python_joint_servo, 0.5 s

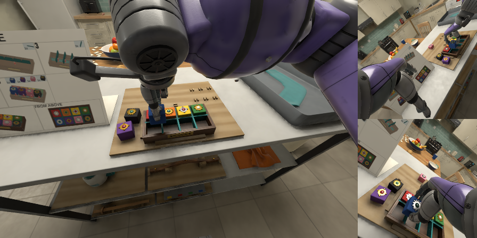R joints 138 25 -83 124 69 -99 95, 462 6 115, 0 0 -100, 100 1 0, 40, tips 15 17 124, 23 72 126, 6 72 126, -10 42 56. L joints 153 89 -63 112 111 -102 7, 363 364 275, 0 -1 -100, -91 42 0, 96, tips 15 12 123, 21 -106 124, 4 -106 125, -13 -107 122. Torso joints 272. Base. Head -10 46. Camera 205 -13 334, 68 -12 -72, -17 -99 0
right.servo_j([2.408, 0.433, -1.452, 2.164, 1.200, -1.722, 1.664])
right.gripper.move(0.040)
right.move_thumb(0.015, 0.017, 0.124)
right.move_index(0.023, 0.072, 0.126)
right.move_middle(0.006, 0.072, 0.126)
right.move_ring(-0.010, 0.042, 0.056)
left.servo_j([2.672, 1.560, -1.098, 1.952, 1.946, -1.781, 0.127])
left.gripper.move(0.096)
left.move_thumb(0.015, 0.012, 0.123)
left.move_index(0.021, -0.106, 0.124)
left.move_middle(0.004, -0.106, 0.125)
left.move_ring(-0.013, -0.107, 0.122)
torso.move(0.272)
base.move(0.000, 0.000, 0.000)
head.move(-0.170, 0.806)

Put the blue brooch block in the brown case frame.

right.servo_j([2.400, 0.371, -1.481, 2.153, 1.178, -1.723, 1.726])
right.gripper.move(0.025)
right.move_thumb(0.016, 0.032, 0.122)
right.move_index(0.023, 0.065, 0.124)
right.move_middle(0.006, 0.064, 0.123)
right.move_ring(-0.010, 0.042, 0.057)
left.servo_j([2.674, 1.558, -1.097, 1.949, 1.946, -1.784, 0.128])
torso.move(0.270)
